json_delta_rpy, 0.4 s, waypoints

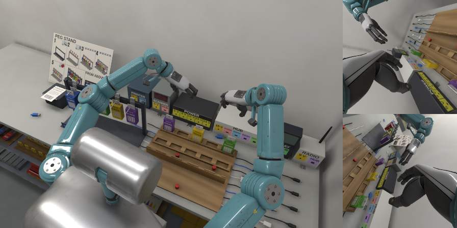R 648 -116 321, 39 2 -92, 11 99 7, 56, tips 15 11 124, 21 82 126, 4 82 125. L 662 113 276, 45 -3 -89, -8 99 -8, 56, tips 16 -11 125, 22 -82 126, 4 -82 125. Base. Camera -64 -279 948, 61 38 -70, 57 -82 5

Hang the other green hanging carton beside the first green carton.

{"right": {"position": {"x": -0.4, "y": 2.0, "z": 0.4}, "rotation": {"roll": -0.2, "pitch": 0.0, "yaw": 0.0}, "thumb": {"thumb_x": 0.0, "thumb_y": 0.2, "thumb_z": 0.0}, "index": {"index_x": -0.1, "index_y": -0.2, "index_z": 0.0}, "middle": {"middle_x": 0.1, "middle_y": -0.1, "middle_z": 0.0}}, "left": {"position": {"x": -0.2, "y": 2.0, "z": -0.1}, "rotation": {"roll": -0.2, "pitch": -0.1, "yaw": 0.0}, "thumb": {"thumb_x": 0.0, "thumb_y": -0.1, "thumb_z": 0.0}, "index": {"index_x": 0.0, "index_y": -0.2, "index_z": 0.0}, "middle": {"middle_x": 0.1, "middle_y": 0.5, "middle_z": 0.0}}, "base": {"forward": 15.4, "left": -58.7, "turn_left": -6.2}}
